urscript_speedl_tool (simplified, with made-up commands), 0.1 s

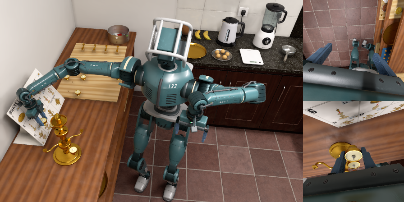R -575 1236 1120, 30 95 -2, 10 -1 99, 40. L 213 964 815, 0 100 0, -93 0 36, 110. Base. Camera 1407, 3 68 73, 100 -4 0

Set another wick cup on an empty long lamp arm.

right: speedl(in_tool([-0.060, -0.283, -0.014, 0.07, 0.02, 0.27]), a=5)
right: rq_move(183)
left: speedl(in_tool([0.000, 0.000, 0.000, 0.00, 0.00, 0.00]), a=5)
left: rq_move(0)
set_base([0.000, 0.000, 0.00])
